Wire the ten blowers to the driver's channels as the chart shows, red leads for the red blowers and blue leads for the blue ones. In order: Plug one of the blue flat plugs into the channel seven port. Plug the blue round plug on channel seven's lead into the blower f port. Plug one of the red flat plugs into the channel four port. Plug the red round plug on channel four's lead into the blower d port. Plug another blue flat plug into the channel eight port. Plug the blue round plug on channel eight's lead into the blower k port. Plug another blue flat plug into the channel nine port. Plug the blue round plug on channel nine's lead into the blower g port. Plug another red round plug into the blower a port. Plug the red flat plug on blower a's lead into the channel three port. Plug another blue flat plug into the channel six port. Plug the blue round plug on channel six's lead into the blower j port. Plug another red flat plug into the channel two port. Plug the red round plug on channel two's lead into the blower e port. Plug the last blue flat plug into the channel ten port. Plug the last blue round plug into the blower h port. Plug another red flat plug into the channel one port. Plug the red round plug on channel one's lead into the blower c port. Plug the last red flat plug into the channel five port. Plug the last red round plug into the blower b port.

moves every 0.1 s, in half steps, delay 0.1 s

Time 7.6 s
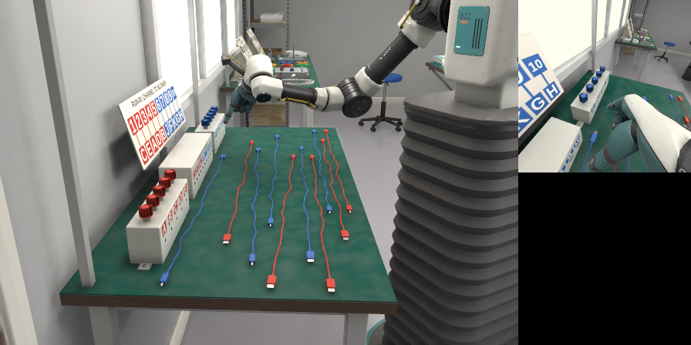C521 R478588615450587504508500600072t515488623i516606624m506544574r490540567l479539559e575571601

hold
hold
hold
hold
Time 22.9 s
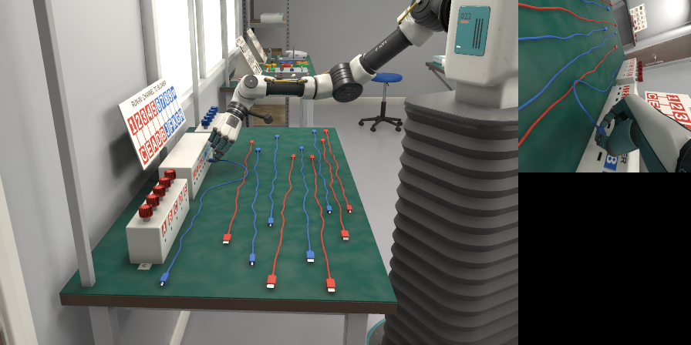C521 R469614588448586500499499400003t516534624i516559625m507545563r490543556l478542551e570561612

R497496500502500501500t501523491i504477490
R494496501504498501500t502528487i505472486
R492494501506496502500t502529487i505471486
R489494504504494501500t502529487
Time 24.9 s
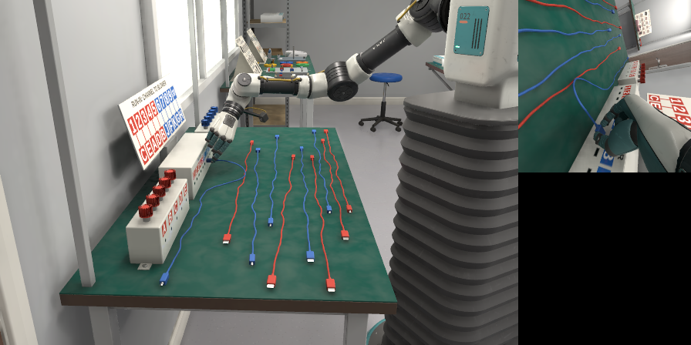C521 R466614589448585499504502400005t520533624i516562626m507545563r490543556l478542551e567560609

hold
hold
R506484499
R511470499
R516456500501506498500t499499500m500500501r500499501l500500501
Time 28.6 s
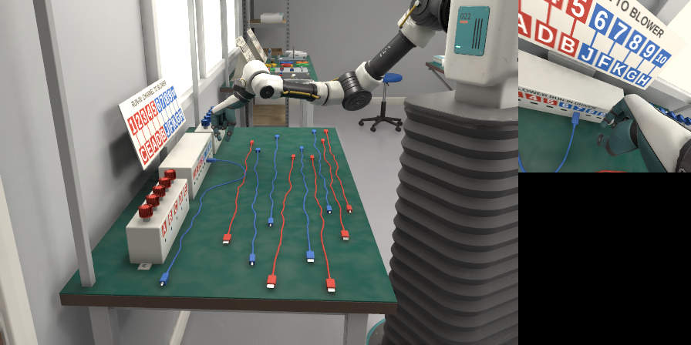C521 R474601600496599488409501541003t515534624i516560625m506544574r490540566l479539560e577568610

R506496505489538507500
R506498505491536508500
R506498505491536508500
R506496508492538509500
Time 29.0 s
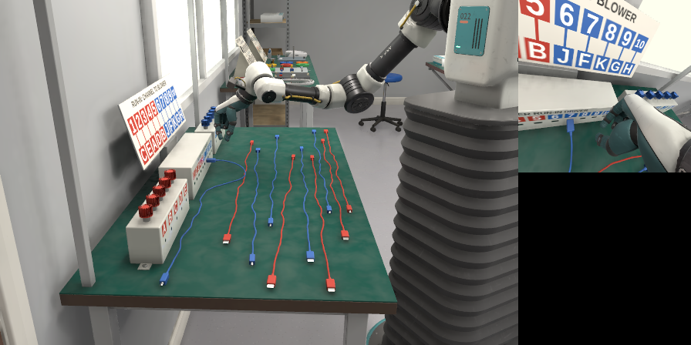C521 R474601601486598483424500565003t515534624i516560625m506544574r490540566l479539560e578570609

R508496506492536509500
R506498505492536509500
R506496505494536510500
R506496505495538509500
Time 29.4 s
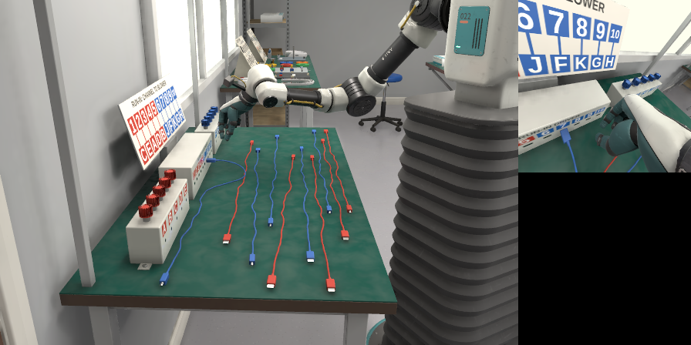C521 R474601603475595483444500583003t515534624i516560625m506544574r490540566l479539560e579572606

R506496505497538510500
R506496505495538512500
R507496504495536512500
R506496502498536512500
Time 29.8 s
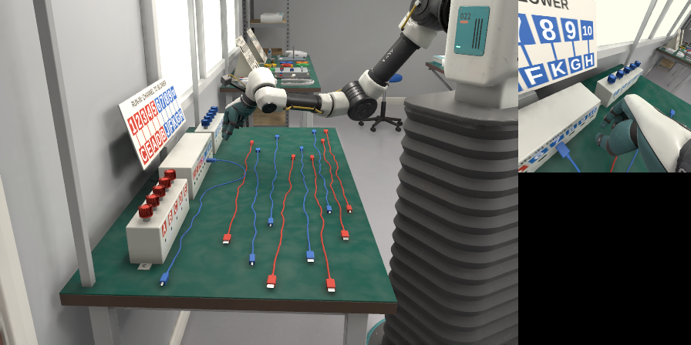C521 R475600605463592488469500595003t515534624i516560625m506544574r490540566l479539560e579574601

R506498502498536512500
R506498502498534512500
R505496504501532511500
R504496501501528508500
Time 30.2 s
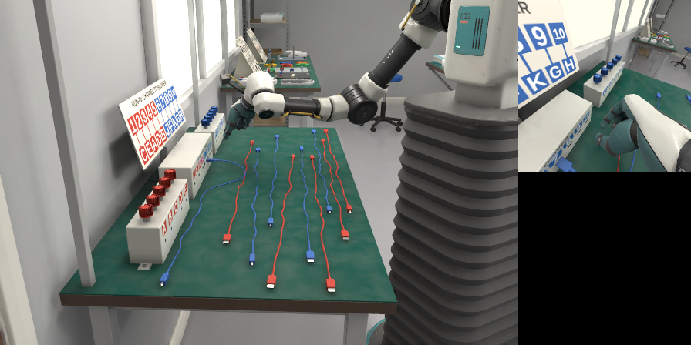C521 R475600606454589497495500600003t515534624i516560625m506544574r490540566l479539560e578575595

R504496501501522506500
R503496500502512504500
hold
hold
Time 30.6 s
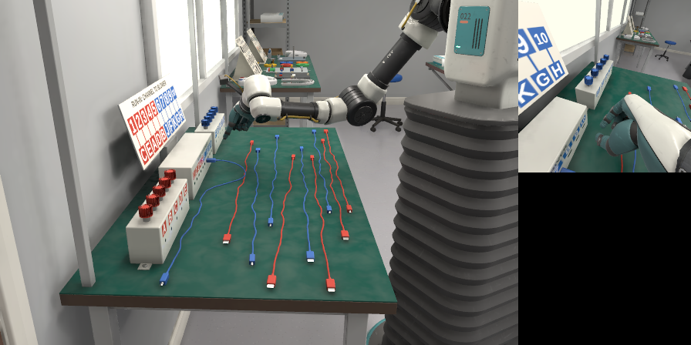C521 R476600606450587504508499600003t515534624i516560625m506544574r490540566l479539560e576575591

hold
B501501500
B503506500
B506512500
R502496494500500500500 B510518500
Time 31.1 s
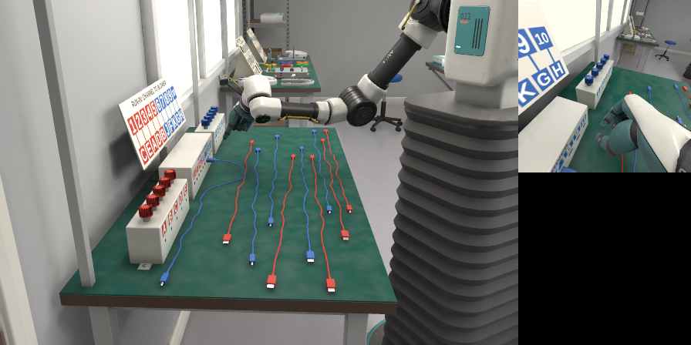C521 R476601605450587504508500600003t515534624i516560625m506544574r490540566l479539560e576575589

B514524500
B517531500
B520536500
B523540501
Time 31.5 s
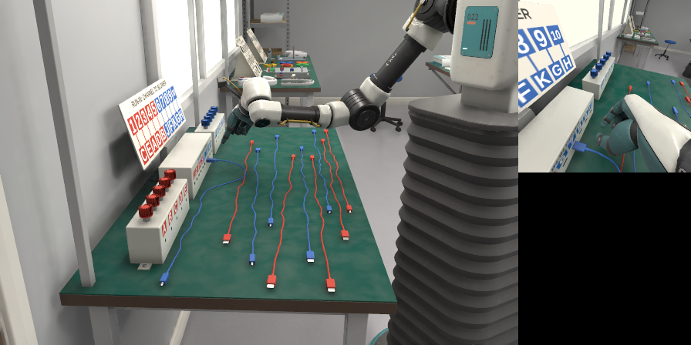C521 R475600592450587504508500600003t515534624i516560625m506544574r490540566l479539560e575575578

R501496498 B525545501
B527549500
B529553500
B532556500
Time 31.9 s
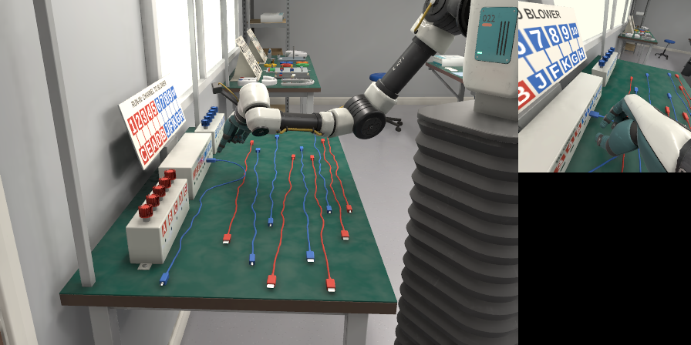C521 R473600569450587504508500600003t515534624i516560625m506544574r490540566l479539560e574575556

B533559501
B534561501
B535563500
B536564500
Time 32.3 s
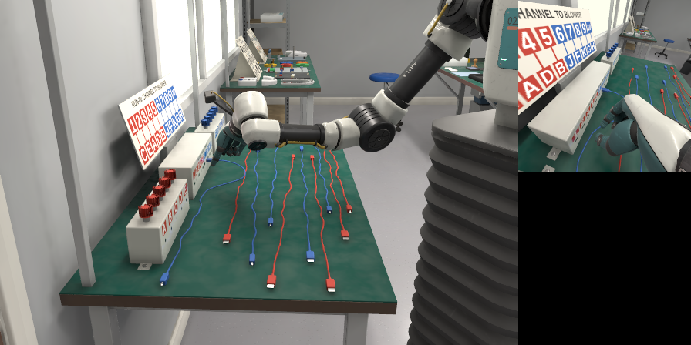C521 R471600539450587504507500600003t515534624i516560625m506544574r490540566l479539560e572575528

B536564500
B535564501
B534563501
B534561501
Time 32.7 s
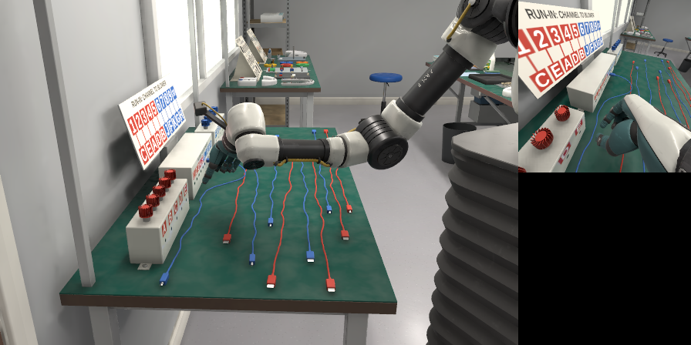C521 R469600507450587504507500600003t515534624i516560625m506544574r490540566l479539560e570575496

B533559500
B531555500
B530553500
B528549500
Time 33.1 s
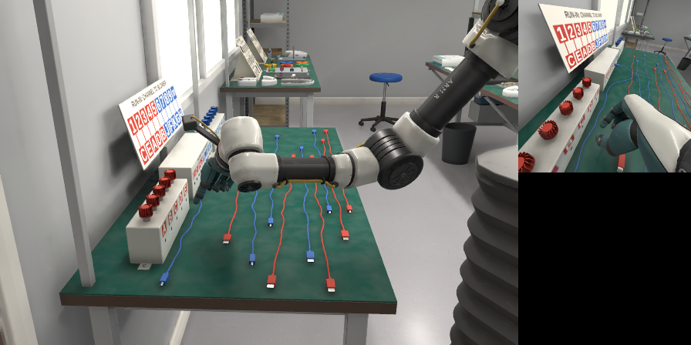C521 R468600478450587504507500600003t515534624i516560625m506544574r490540566l479539560e568575467

B525544500
B522539501
B519535501
B516529500
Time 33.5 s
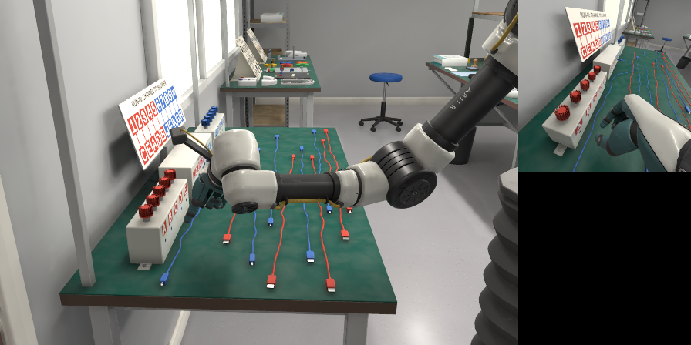C521 R466600457450587504507500600003t515534624i516560625m506544574r490540566l479539560e567575444

B513523500
B510518500
B506512500
hold
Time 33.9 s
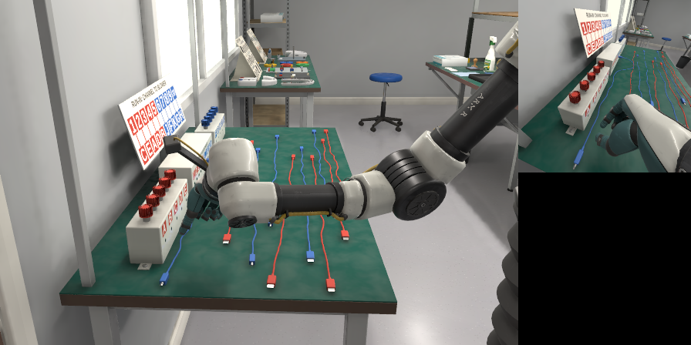C521 R466600446450587504507500600003t515534624i516560625m506544574r490540566l479539560e566575432

hold
hold
hold
hold
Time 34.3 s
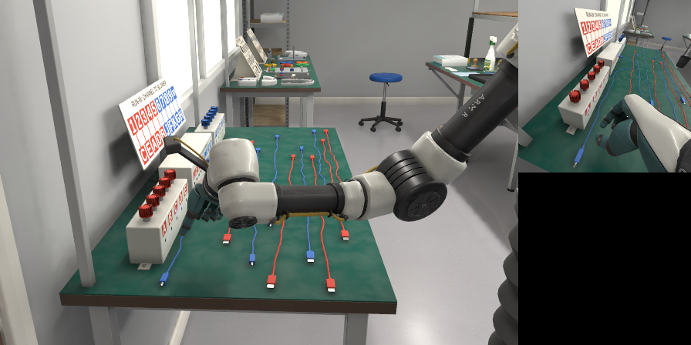C521 R466601446450587504507500600003t515534624i516560625m506544574r490540566l479539560e566575431

hold
hold
hold
hold
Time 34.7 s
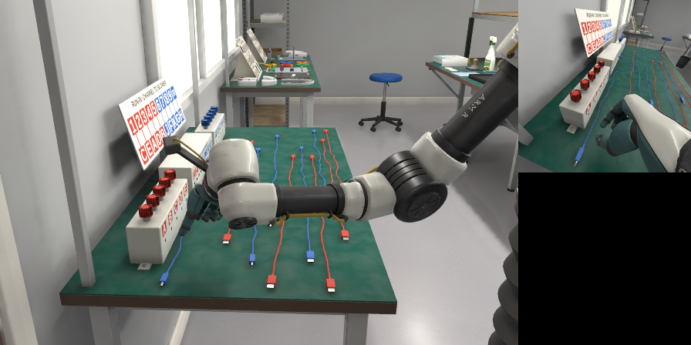C521 R466600445450587504507500600003t515534624i516560625m506544574r490540566l479539560e566575430

hold
hold
R494508501
R483522502
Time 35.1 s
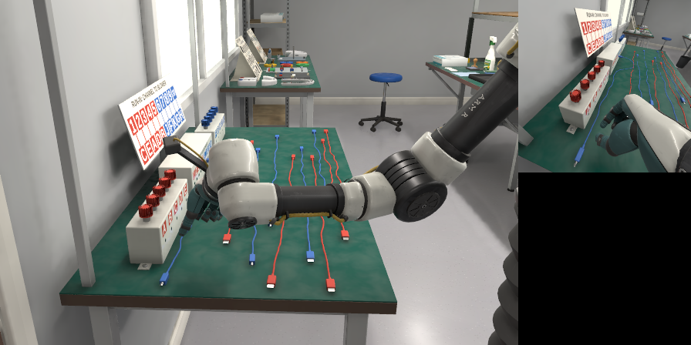C521 R465601446450587504507500600003t515534624i516560625m506544574r490540566l479539560e566575430

R473538504
R468548504
R466556506
R466560506499498502500
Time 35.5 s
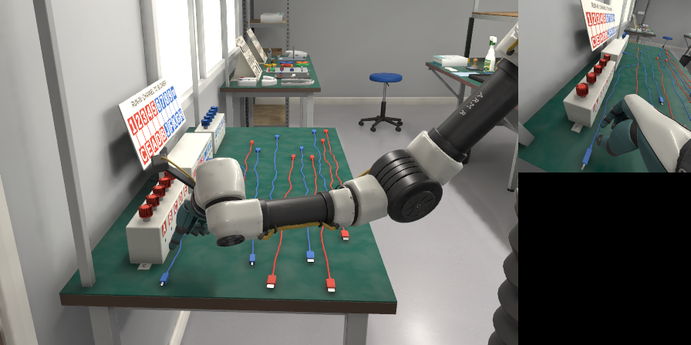C521 R459610447451587504507500600003t515534624i516560625m506544574r490540566l479539560e563574427

R478552505
R487542503
R497528500
R501514498
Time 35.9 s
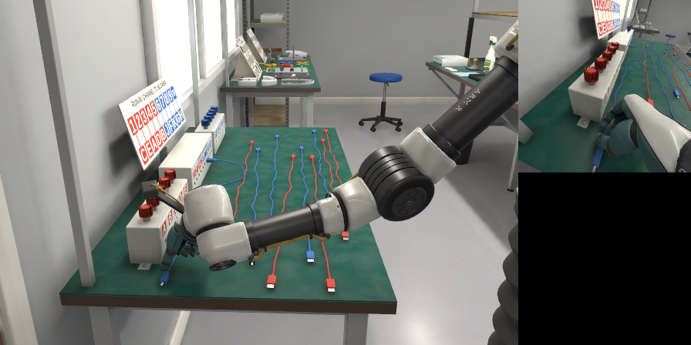C521 R454621448450587503506500600003t515534624i516560625m506544574r490540566l479539560e557570422

R503504500
R503498500
R508498499
R514498499
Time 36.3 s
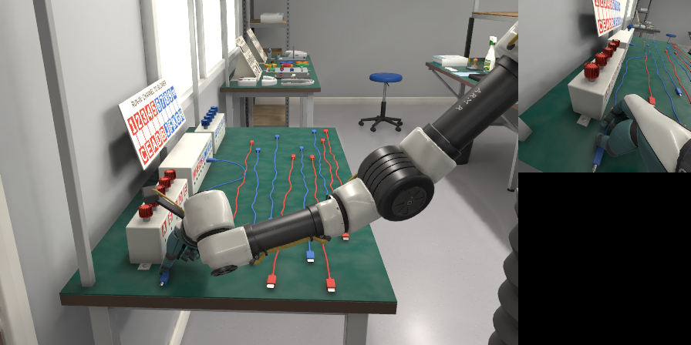C521 R454623448450586503506500600003t515534624i516560625m506544574r490540566l479539560e557570421

R524498499
R533496498
R537496497
R534496497
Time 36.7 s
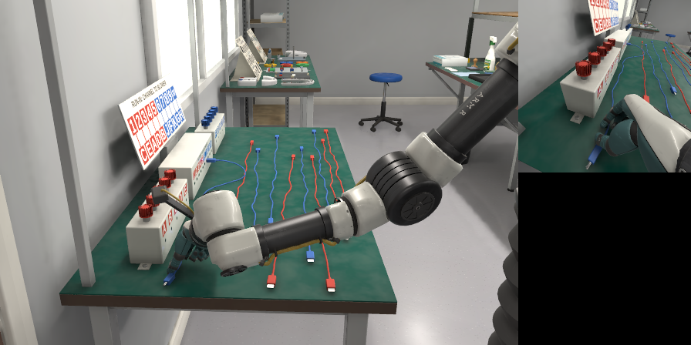C521 R459623447450587503506500600003t516534624i516560625m506544574r490540566l479539560e561573423

R528496497
R523498498t498499501
R514498499
hold
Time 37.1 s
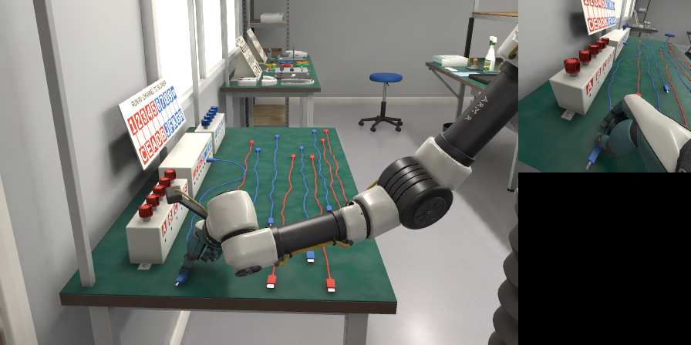C521 R464623447450586503506500600003t516534625i516560625m506544574r490540566l479539560e567577426

hold
Rt497499500
R503496497
R503486497
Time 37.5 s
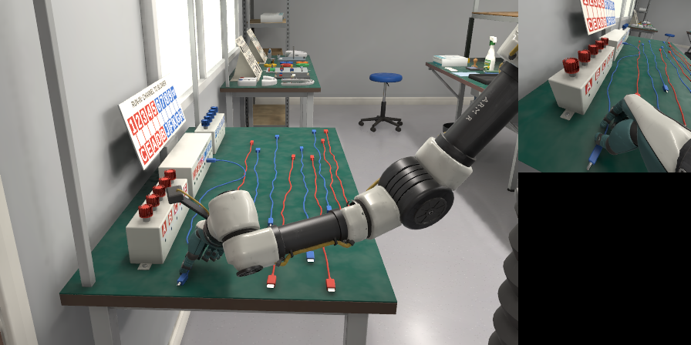C521 R464623447450586503506500600003t516534625i516560625m506544574r490540566l479539560e567577427

R501474498t497499499
R502454501500496500500t500500499
R503442503500490500500t501496500i499505500
R503446505502480501500
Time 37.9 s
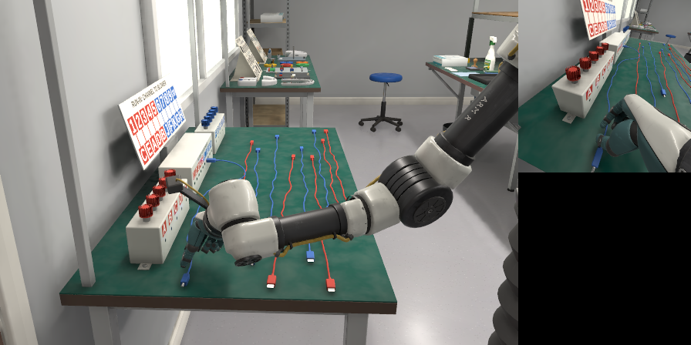C521 R464617447450587502504501600003t514533624i516560625m506544574r490540566l479539560e568577428

R502456507502472501500t501497500
R502470507500466500500
R502480507499462502500
R503488505499462502500
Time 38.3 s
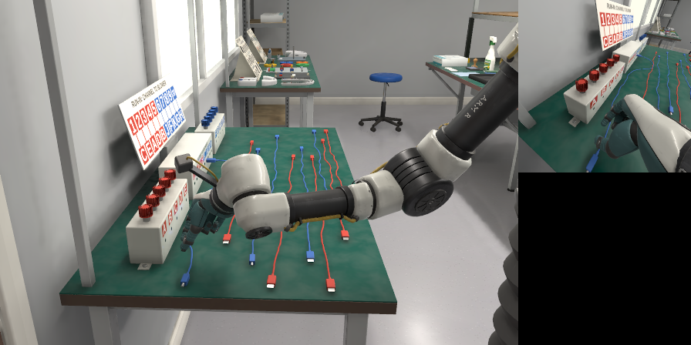C521 R465609448451586491483500599009t515530624i515564625m506544574r490540566l479539560e572576438

R503492505500464500500
R502494507500464500500
R502494507499462502500
R502494507499462502500
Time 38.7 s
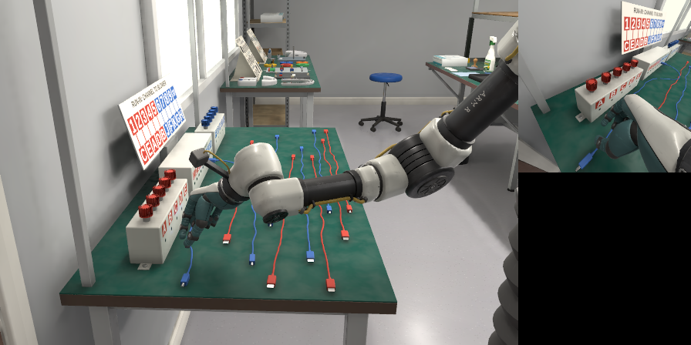C521 R465608449454586478457500590009t515530624i515564625m506544574r490540566l479539560e577573451

R501496506499464502500
R501496506499464502500
R502496504500464500500
R501496506500462500500
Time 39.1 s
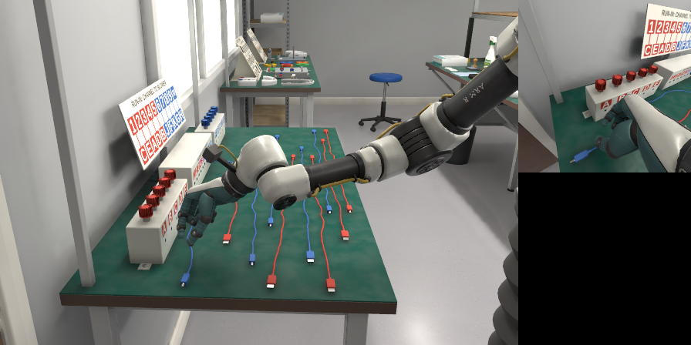C521 R465608450461586466434500575009t515530624i515564625m506544574r490540566l479539560e580567463

R501496506499464502500
R502496507499464502500
R501496506500464500500
R501496506500464500500
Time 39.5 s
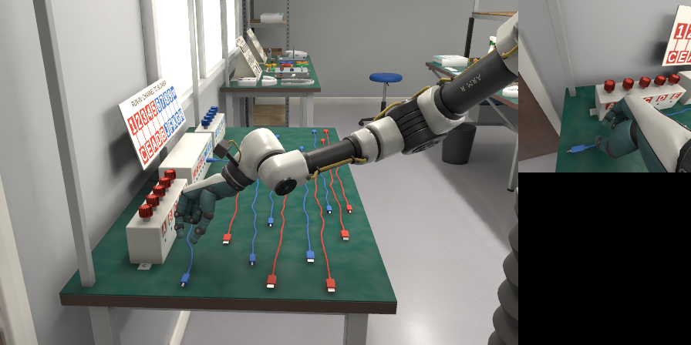C521 R466608451472585456416500554009t515530624i515564625m506544574r490540566l479539560e581559471

R499496504500464500500
R501496506500464500500
R500494503500464500500
R502496504500466500500
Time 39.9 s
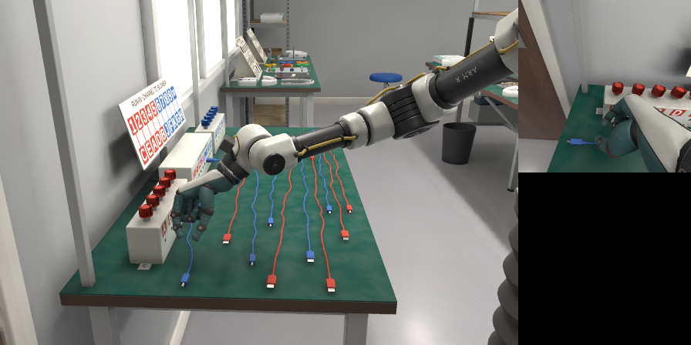C521 R466608453484585450405500531009t515530624i515564625m506544574r490540566l479539560e577553475

R500496503500470500500
R502494501500476500500
R501494498498482499500
R503496497500490500500
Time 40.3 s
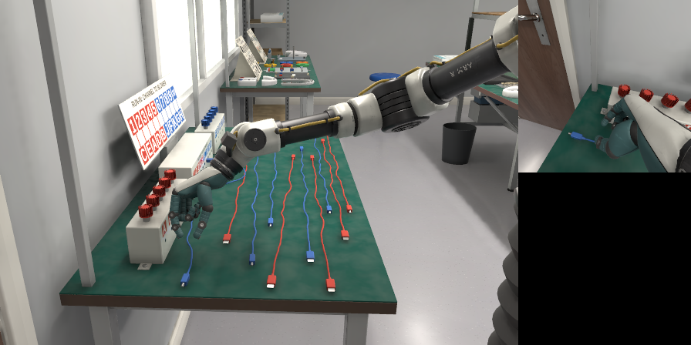C521 R466608454494585448401500511009t515530624i515564625m506544574r490540566l479539560e573549475

R503496497500496500500
R504496498
hold
R502498494
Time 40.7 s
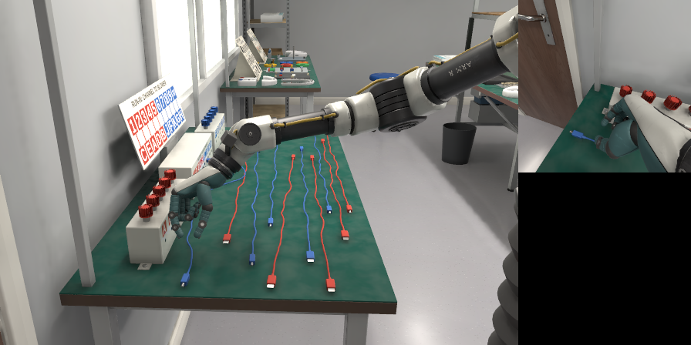C521 R466608454496585447400500508009t515530624i515564625m506544574r490540566l479539560e571549474

R501502483
R498508467
R497516453500502500500
R498524446
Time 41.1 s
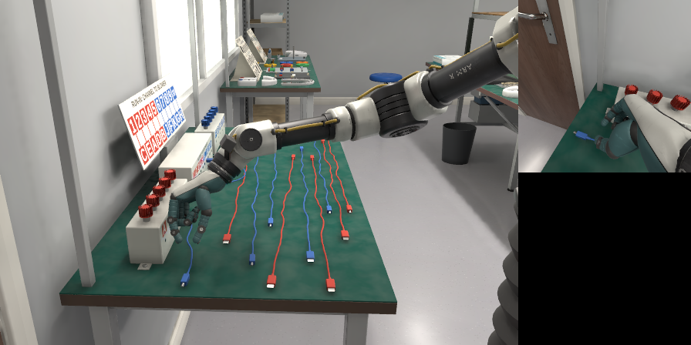C521 R465609449496585447400500508009t515530624i515564625m506544574r490540566l479539560e571551472

R500536450
R498540462502502501500
R499542476
R502534488
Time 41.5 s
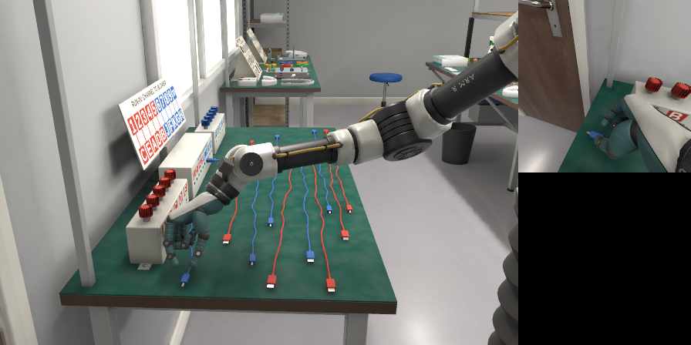C521 R464618440495585447400500509009t515530624i515564625m506544574r490540566l479539560e571560464

R503524497
R503514500
R503504500
hold
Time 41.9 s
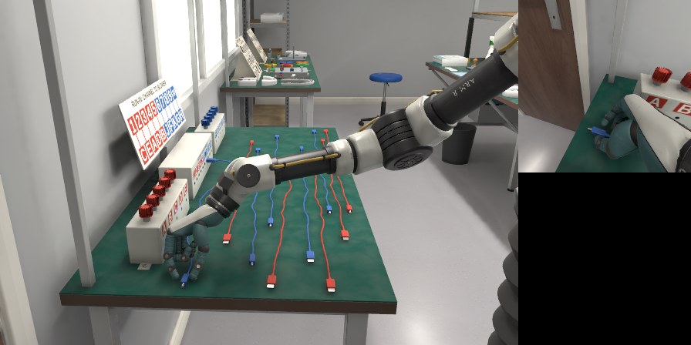C521 R464623440495585447400500509009t515530624i515564625m506544574r490540566l479539560e570563460

hold
R503500497
R503502497
hold
Rt499499501
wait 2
R503500497t499498500
Rt499505500i501496500
R501498496
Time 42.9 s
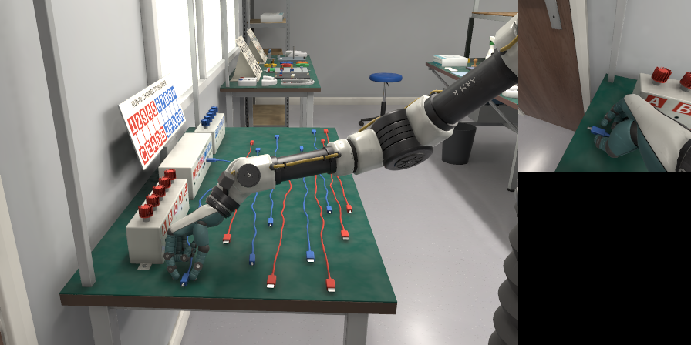C521 R465623440495585448400500509008t516530624i515564625m506544574r490540566l479539560e570563460

Ri500496500
Rt499507499i500496500
Rt499507499i500496500
Rt499507499i500495500
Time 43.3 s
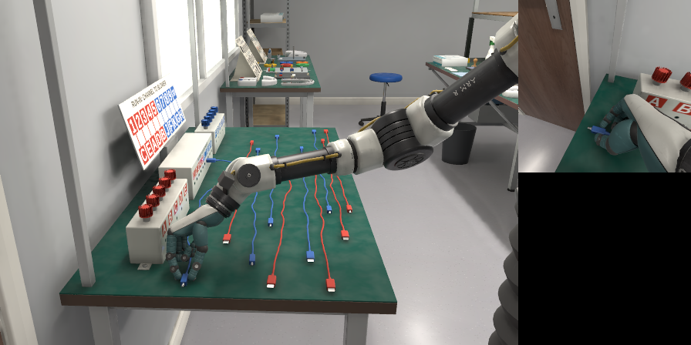C521 R465623440495585448400500509003t516533625i516559626m506543574r490540566l479539560e570563460

Rt499505498i500497499
R501500498t500510497i501492497m500500498r500500498l500500498
Rt500515495i502487495m500500497r500500497l501500497
Rt500517494i502487495m500500497
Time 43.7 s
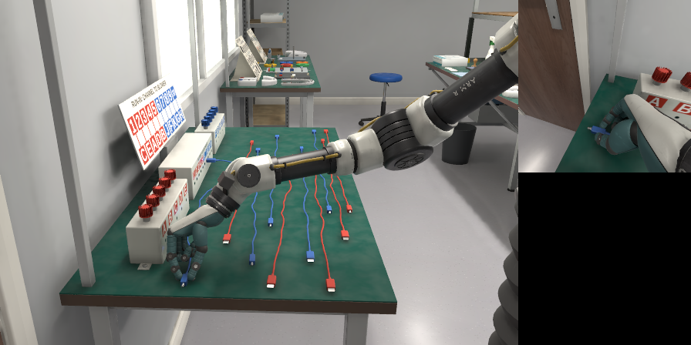C521 R465623440495585447400500509001t516534625i516557625m506544573r490540565l478539559e570563460

Rt500517494m500500497r500500497l501501497
Rm500500497r500500497
Ri502487495m500500497l501500498
Rm500500497r500500497l500500498
hold
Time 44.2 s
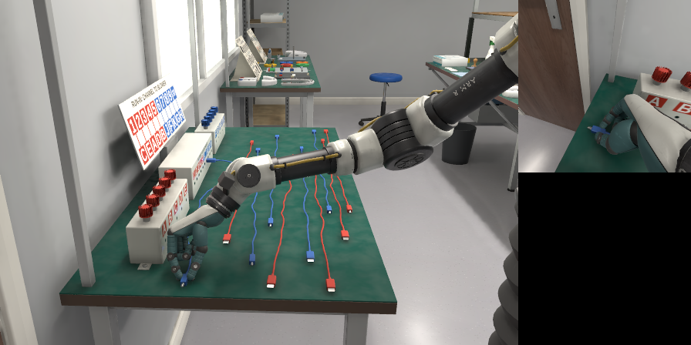C521 R465623440495585447400500509000t516535625i516557625m506544569r490540561l479540555e570563460

R500496497t501519494i503484494m500500497r500501497l500500498
R500488497t501523491i504480491m500500497l500501498
R501478498t501524491i504479491
R503458500t501517494i503485494m500500497r500501499
R505442504500504500500t501511497i502490497r500501499l500501499
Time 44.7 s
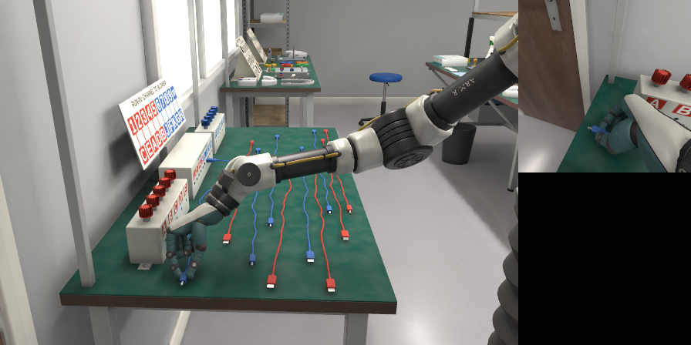C521 R464621439495585447400500509000t515536625i516557625m506544565r490541557l479540552e571563461

R506434515500516500500m500501498
R509438526500528500500r499501499l500501499
R510450535499534502500r499501499
R512464536499536502500t501512496i501488496r500502499
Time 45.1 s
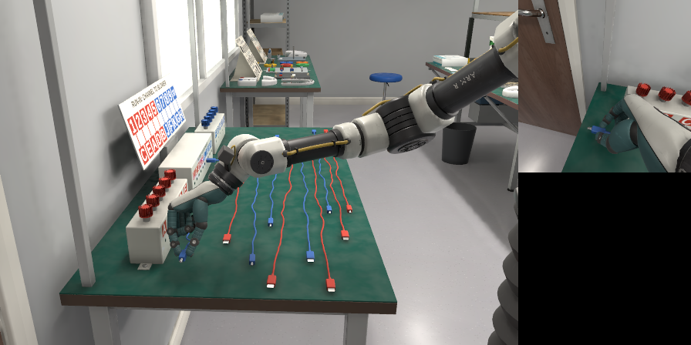C521 R465609443489585449402500520001t515536625i516558626m506545563r490542556l478541551e575557470

R512478536500538500500t502514495i502486494
R510484535500538500500t502512496i502488496
R509488536500538500500t502514495i503486495
R509490536500538500500t501511496i501490496
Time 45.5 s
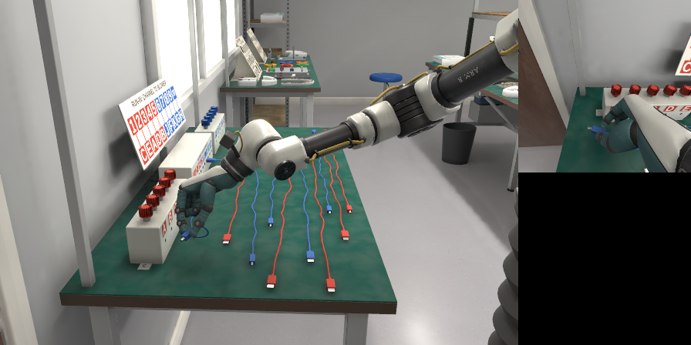C521 R467604451476585453411500546001t516536625i516557625m506545563r490543556l478542551e580552477

R509490536499538502500
R509490536499538502500
R509490536498540499500t501511497
R509490536498538499500
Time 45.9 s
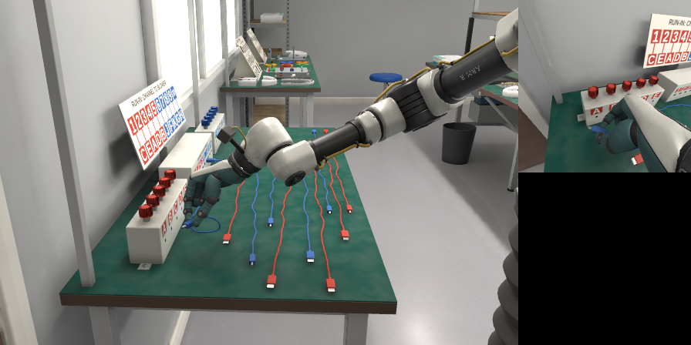C521 R468603460463585462427499568001t516536624i516558625m506545563r490543556l478542551e583550479

R509492536500538500500
R510492535501538498500
R509492533501538498500
R507490535500538500500
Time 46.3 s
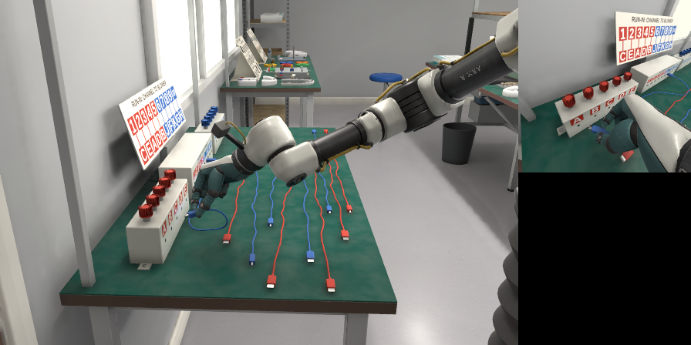C521 R469601468455585473449500586001t516536625i516558625m506545563r490543556l478542551e583551479

R507490535500538500500
R507490535501538498500
R507492535501538498500
R507492535500538500500
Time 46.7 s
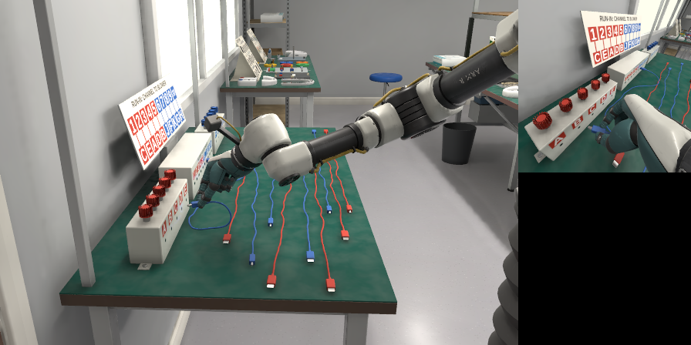C521 R470600477449585487475500597001t516536625i516558625m506545563r490543556l478542551e581554476

R506490534502536501500
R507490529502532501500
R506492524500528500500
R505494519501522498500
